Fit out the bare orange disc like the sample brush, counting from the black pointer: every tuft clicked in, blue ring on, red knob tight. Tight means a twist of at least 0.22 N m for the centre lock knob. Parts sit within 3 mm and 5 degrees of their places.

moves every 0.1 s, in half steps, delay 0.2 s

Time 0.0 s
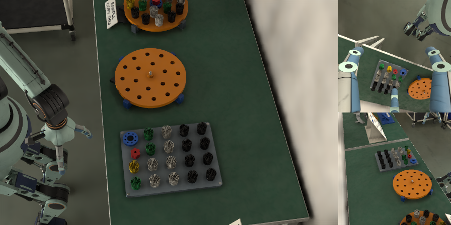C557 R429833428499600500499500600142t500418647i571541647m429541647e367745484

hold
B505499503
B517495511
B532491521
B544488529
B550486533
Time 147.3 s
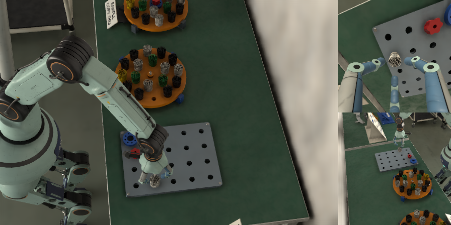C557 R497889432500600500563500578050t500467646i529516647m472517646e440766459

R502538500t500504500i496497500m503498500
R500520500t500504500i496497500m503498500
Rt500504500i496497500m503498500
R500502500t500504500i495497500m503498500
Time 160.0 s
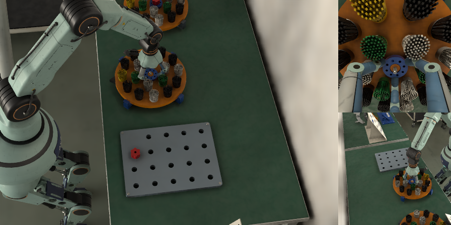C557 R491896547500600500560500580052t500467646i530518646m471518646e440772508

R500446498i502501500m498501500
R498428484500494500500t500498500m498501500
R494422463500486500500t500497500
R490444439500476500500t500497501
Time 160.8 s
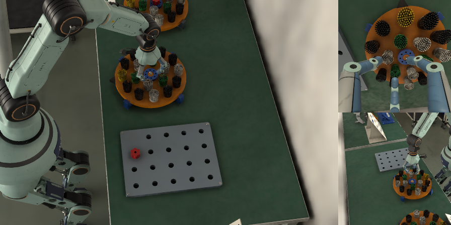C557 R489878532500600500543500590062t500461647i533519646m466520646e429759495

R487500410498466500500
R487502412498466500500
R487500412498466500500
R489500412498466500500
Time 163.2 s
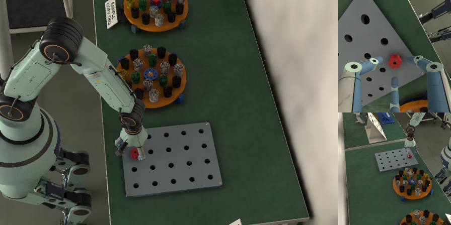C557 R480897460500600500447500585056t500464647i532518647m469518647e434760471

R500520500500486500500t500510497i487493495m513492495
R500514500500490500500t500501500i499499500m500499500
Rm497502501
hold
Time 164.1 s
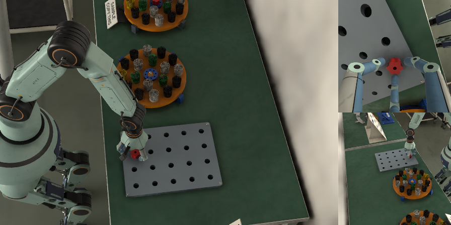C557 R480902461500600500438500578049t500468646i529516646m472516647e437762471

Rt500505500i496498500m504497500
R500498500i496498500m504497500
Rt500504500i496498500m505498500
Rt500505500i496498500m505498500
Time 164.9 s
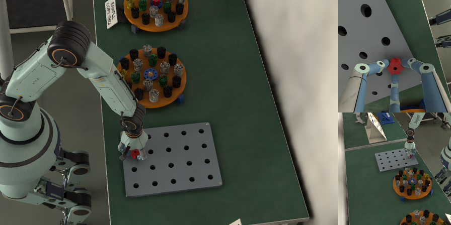C557 R480900461500600500438500578033t500477647i522513647m479512647e435761471

R502410520500490500500i465480474m535479473
R505426545500480500500t500527484i466481475m535480474
R509452569500470500500
R510478579500466502500
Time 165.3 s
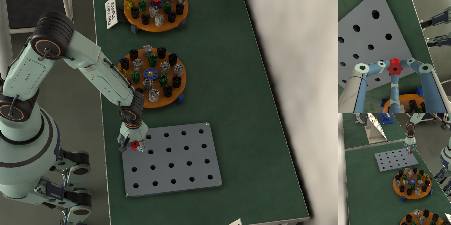C557 R480883464500600500434500575028t500479645i520511646m481511646e422753475

R511492582502464502500
R511500584502464500500
R509502581502464500500
R511500584502464500500
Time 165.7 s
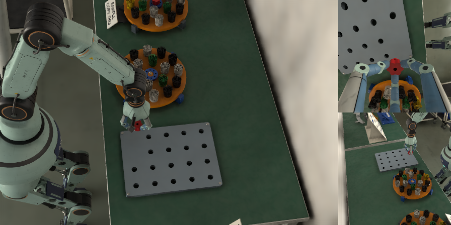C557 R483878481500600499417500555028t500479645i520511646m481512646e421753480

R511500584502466500500
R511500584502464500500
R511500582502464500500
R509500581502464500500
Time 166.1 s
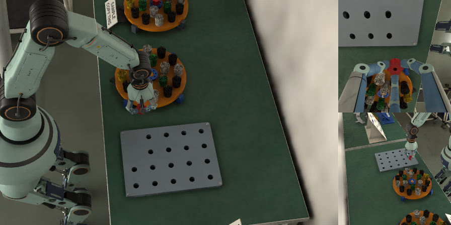C557 R485879500500600499405500531028t500479645i520511646m481512646e424755485

R511500584502464498500t500526485m534478474
R511500584500464498500
R511500584500464500500
R511500584502464500500
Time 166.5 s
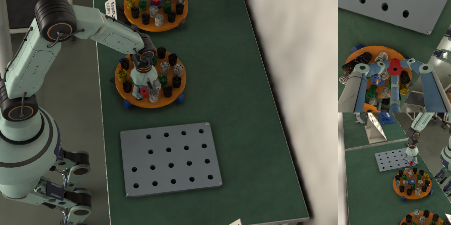C557 R487879518500600500400500504028t500479645i520511646m481512646e428758492

R509500581502464500500
R510500579502466500500
R510500574502468500500
R508508557502474500500
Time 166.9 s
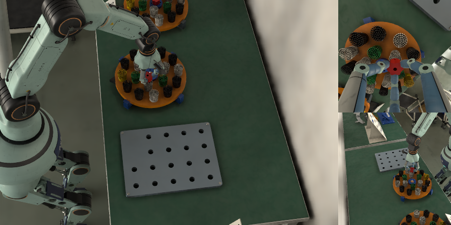C557 R489879537500600499403500476028t500479645i520511646m480511646e432762500

R504514537500484500500
R502510518500492498500
hold
R500498500502500500500
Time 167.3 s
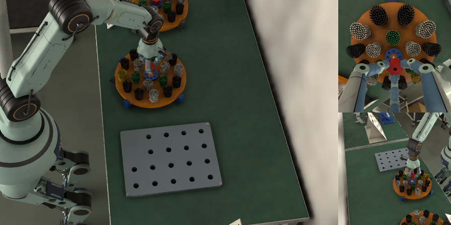C557 R491881548500600499408499461028t500479645i520511646m480511646e434766505

hold
hold
hold
R500514500
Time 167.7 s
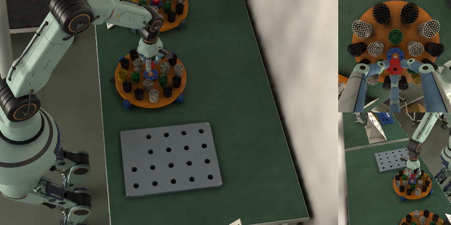C557 R491881548500600500408500460028t500479645i520511646m480511646e434765505

R500526500
R500524500
R500520500
R500516500
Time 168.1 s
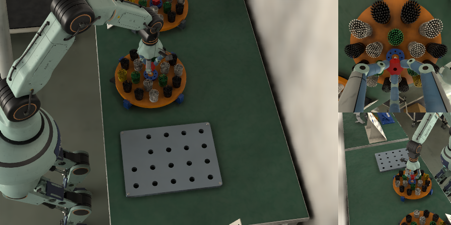C557 R491884548500600500408500460028t500479645i520511646m480511646e436767506

R500514500
R500512500
R500514498
R500518500
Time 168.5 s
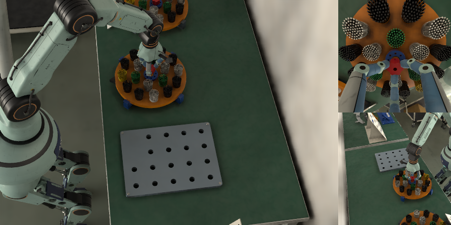C557 R491887548500600500408500460028t500479645i519511645m480511646e437768506

R500522500i467482477m535480474
Rt500527484i468481477
R500520498
hold
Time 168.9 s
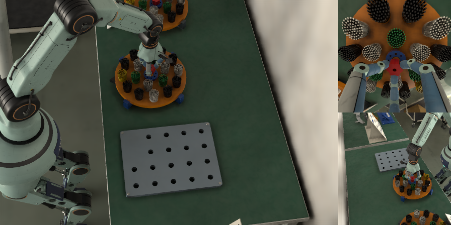C557 R491888548500600500408501460028t500479645i518511644m480511646e437768507

hold
R500496502
R500480502i466480475m534479475
R500478502
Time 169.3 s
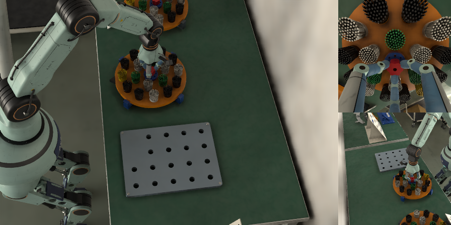C557 R491890547500600500408500460028t500479645i519512645m481512646e438769507

R498474500
hold
Rt500524487i468482477m532480477
Rt500518491i475485484m526484484
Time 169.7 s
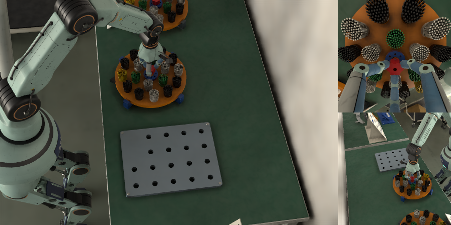C557 R491886548500600500408500460028t500479645i519512645m480512646e436767506

Rm525484484
hold
hold
R502502498
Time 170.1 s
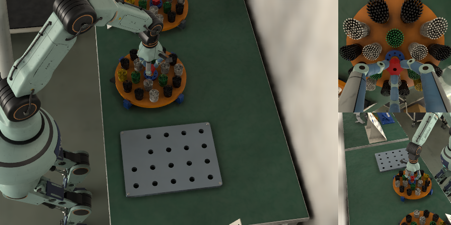C557 R491886548500600500408500460029t500478645i519511645m480511646e436767506

R502504498
R502506498
R500508500
R500508500
R500510500
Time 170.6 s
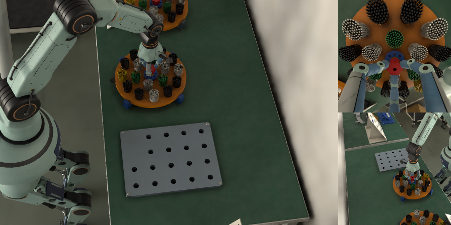C557 R491887547500600500408500460029t500478645i519511645m480511646e437768506

R500510500
R500508500t500519492i474486484m525485485
R500506500
R500506500
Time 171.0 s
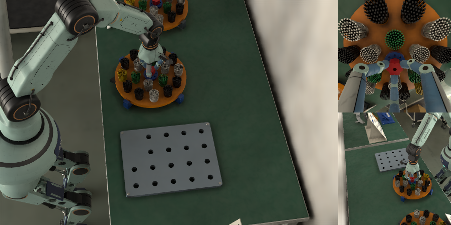C557 R491889547500600500408500460029t500478645i519511645m480511646e438769507

R500504500
Rt500522489i471484480m529484482
Rt500525486i468482476m532482478
Rt500527485i466481473m535481475
R500504500500504500500
R500502500500524500500
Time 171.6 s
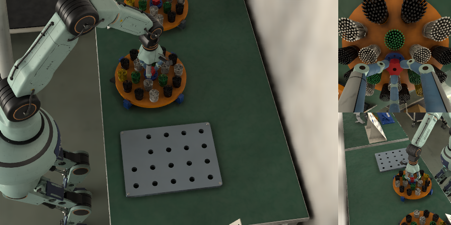C557 R491890547500600500408500460028t500478645i518512645m480511646e438769507

R500502500498550500500m534480475
R498502500498578502500
R498502500500600502500
R498504500500612500500
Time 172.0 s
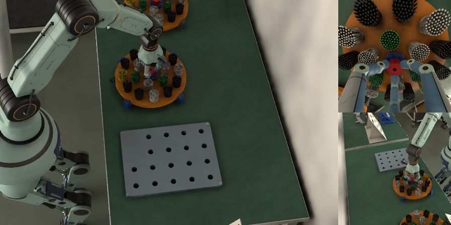C557 R491890547500600500401500486028t500478645i518511645m480511646e438769507

R498502500500614500500
R498502500500614502500
R498504500500614502500
R498502502500612502500
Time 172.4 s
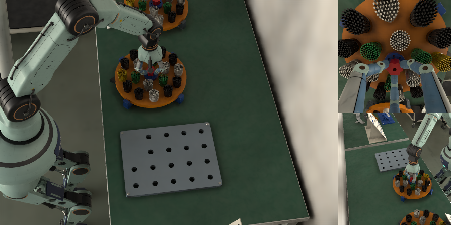C557 R491890547501600500423500564028t500478645i518511645m480511646e438769507

R498502502502612502500
R498504502502612502500
R498502502502612502500
R498502502502614502500
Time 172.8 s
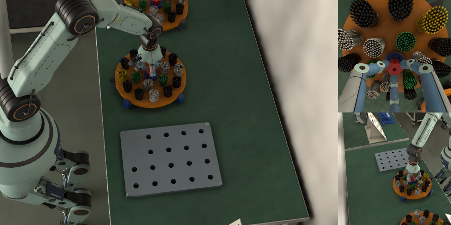C557 R491890547501600500498500600028t500478645i518512645m480511646e438769507

R498504502502614502500
R498502502502612502500
R500502502502614502500
R500502502502614502500i466480472
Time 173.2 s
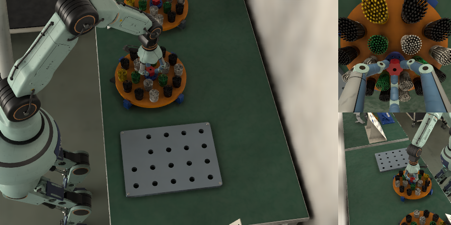C557 R491890547500600500575500567028t500479645i518512645m480511646e438769507

R500502502502614502500
R500502502502614500500
R500502502502612500500
R500502502502612500500
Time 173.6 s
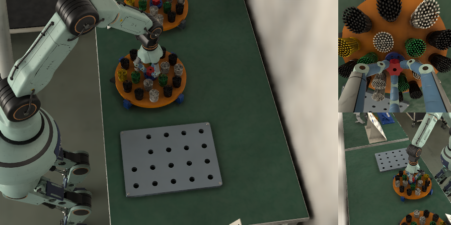C557 R491890547500600500599500486028t500479645i518512645m480511646e438769507

R500502502502614500500
R500502502502614500500
R500502502500614500500
R500502500500612500500
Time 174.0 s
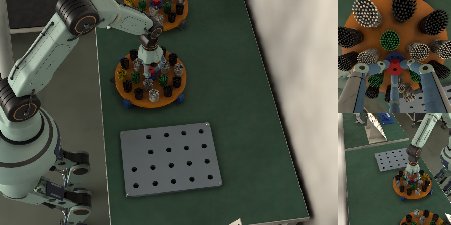C557 R491890548500600500554500416028t500479645i518512645m480511646e438769507

R500502500502612500500
R500502500502612500500m533479476
R500502500500606500500
R500502500500568500500
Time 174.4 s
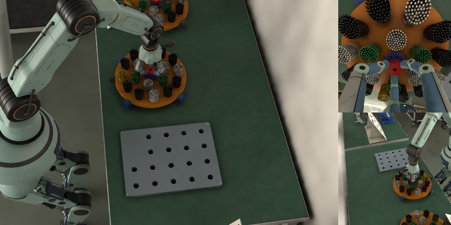C557 R491890547500600500473500404028t500479645i518511645m480511646e438769507

hold
hold
hold
Rt500514494i480489489m519489491
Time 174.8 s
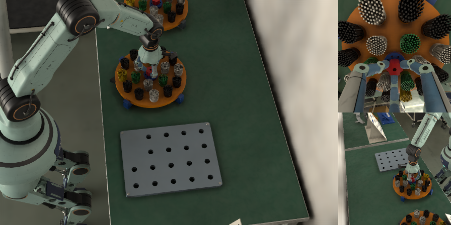C557 R491890547500600501437500423030t500477646i519512645m479511646e438769507

Rt500499500i499500500m501500500
Rt500498500i502501500m498501500
R500500502t500496500i503502500m497502500
R500492502t500493500i506503500m494504500
R498484502500496500500t500492501i507503501m494504500
R498488500500476500500t500495501m496503500
R500496500498450498500
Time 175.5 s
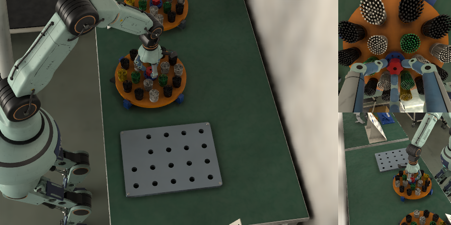C557 R491888548500600500438500422043t500470646i524515646m474515646e437768506

R502500500498422498500
R500500500500398500500
R500500500500390500500
R500500500500388500500
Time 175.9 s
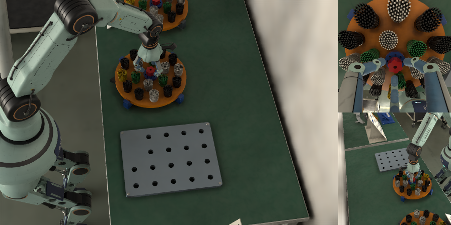C557 R491888548500600500488500401048t500468647i527516646m472516646e437768506

R500500500500388500500
R500500500500388498500
R500500500500386498500
R500500500498386500500
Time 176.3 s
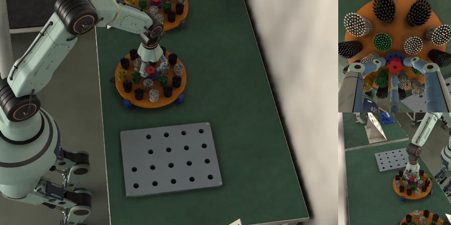C557 R491888548500600500567500426048t500468647i527516646m472516646e437768506

R500500500498388500500
R500500500500386500500
R500500500500386500500
R500500500500388498500
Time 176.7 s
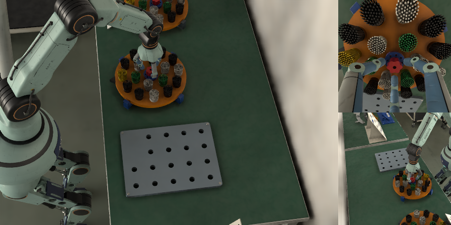C557 R491888548500600500600500503048t500468647i527516646m472516646e437768506

R500500500500386498500
R500500500500386500500
R500500500498388500500
R500500500498390498500
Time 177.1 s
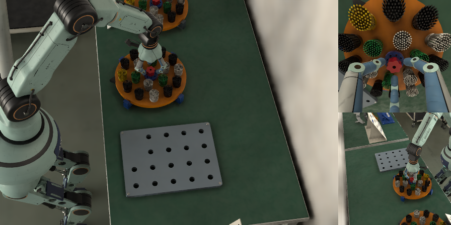C557 R491888548500600500563500578048t500468647i527516646m472516646e437768506

R500500500500388500500
R500500500500386500500
R500500500500386498500
R500500500498388498500
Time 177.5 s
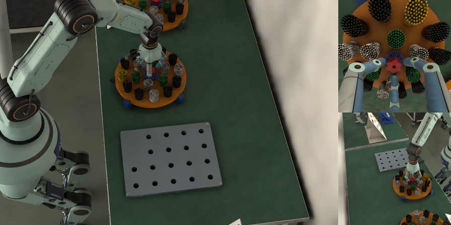C557 R491888548500600500482500598048t500468647i527516646m472516646e437768506

R500500500498388498500
R500500500500386500500
R500500500500388500500
R500500500500388498500
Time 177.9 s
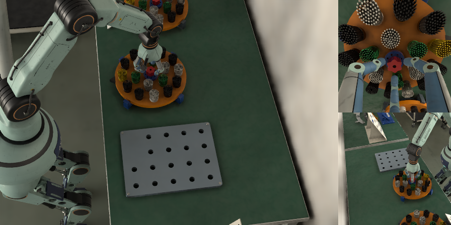C557 R491888548500600500414500551048t500468647i527516646m472516646e437768506

R500500500498388498500
R500500500498396498500
R500500500500434500500
hold
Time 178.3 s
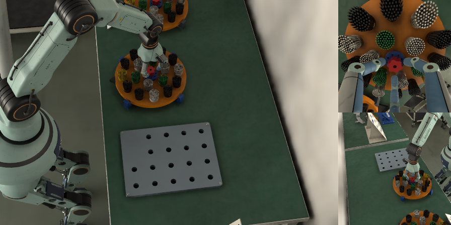C557 R491888548500600500404500471048t500468647i527516646m472516646e437768506

hold
R500500500500500500500
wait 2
R500502500t500505500i496498500m504498500
R500506500
R500506500t500505500
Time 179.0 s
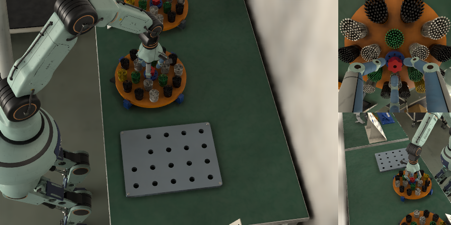C557 R491888548500600500408500461048t500468647i527516646m472516646e437768506

R500504500500504500500t500505500i496498500m504498500
R500504500500524500500t500505500i497498500m504498500
R500502500500550500500t500505500i497498500m504498500
R500500500500578500500t500499500i496498500m504498500
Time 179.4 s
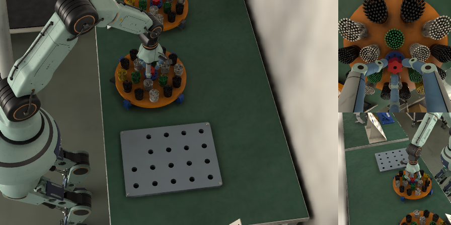C557 R491889548500600500406500465036t500475647i523513646m477514646e437769507

R498500500500600500500i500501500m504498500
R498500500502612502500t500512495i486493494m512492494
R500500500502612502500t500525488i473485484m524485485
R500500498500612502500t500534481i466480475m532480475
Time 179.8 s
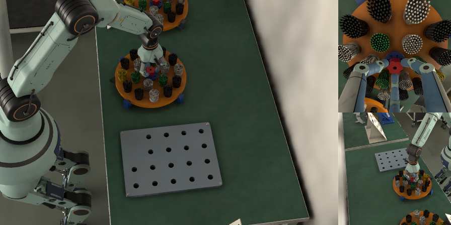C557 R491889548500600500404500527033t500475647i522512647m481512647e437769507

R500500500500614500500
R498500500500614500500t500531482i468478475
R498498500502614502500m531480476
R498498502502614502500i469477476
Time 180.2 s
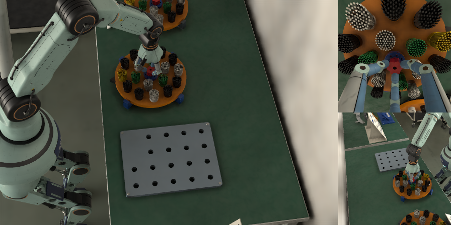C557 R491889547500600500458500591028t500478646i518513645m482511645e437769507

R498498502500614502500
R498498502500612500500
R498498502502612500500
R498498502502612500500
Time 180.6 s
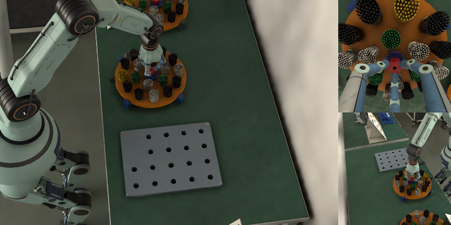C557 R491889547500600499541501591028t500478646i518513645m482511645e438769507

R500498502502614500500i470476476
R500498502502614500500
R500498502502612500500
R500498502502612500500
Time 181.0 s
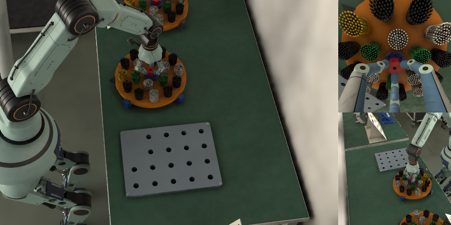C557 R491889547500600500596500529028t500478646i518513645m482511645e437769507

R500498504502614500500i471475476
R500498504502612500500
R500498502500614500500
R502498502500614500500
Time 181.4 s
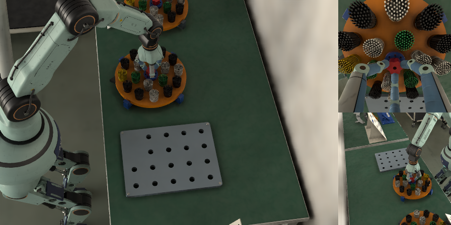C557 R491889547500600500585500447028t500478646i519513646m482511645e437769507

R502498502502612500500
R502498502502612500500
R502498502500614500500
R502498502500612500500
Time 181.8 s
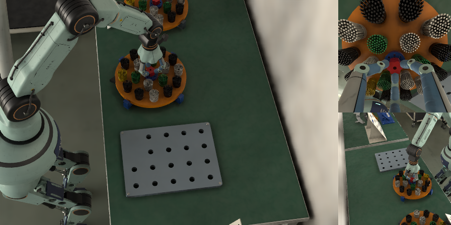C557 R491889547500600500515500401028t500478646i519512646m483511645e438769507

R502498502502606500500
R502498500502566500500i471475475m530480477
R502498500500524500500
hold
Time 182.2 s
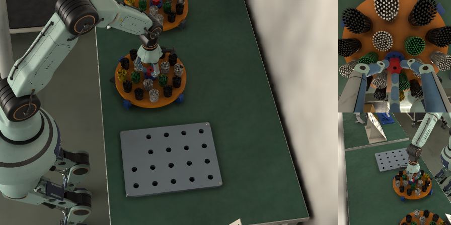C557 R491889547500600500441500420028t500478646i519512646m483511645e438769507

hold
Rt500524488i475482484m523484485
R502496500t500509497i492492496m509494496
Rt500499500i501500500m499500500
Rt500497500i503501500m498501500
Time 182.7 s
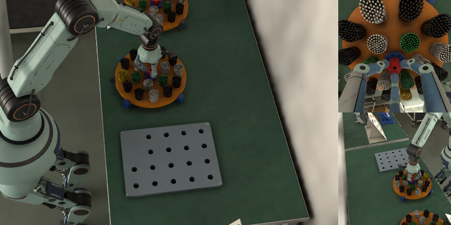C557 R491889547500600500437500422029t500477646i519513646m482511646e438769507

R502496500t500495500i504502500m496502500
R502494500500496500500t500492500i507503500m493504500
R500494500500476500500m492504500
R500498500500450500500t500497499i504501500m494502500
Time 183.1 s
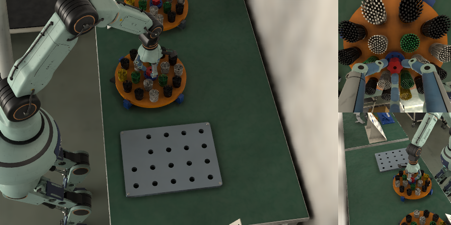C557 R491888547500600500438500422039t500471647i523515646m478514646e437768506

R500500500500422500500m498501500
R500500500500400500500t500501500
R500500500500390498500t500500501
R500500500500388498500
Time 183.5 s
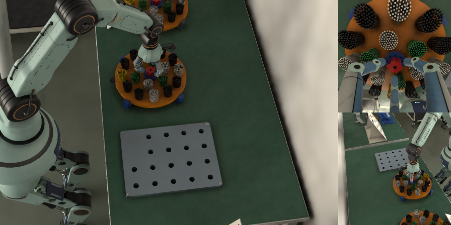C557 R491888548500600500489500401048t500468646i527516646m472516646e437768506

R500500500498386498500
R500500500498388500500
R500500500500386500500
R500500500500388500500
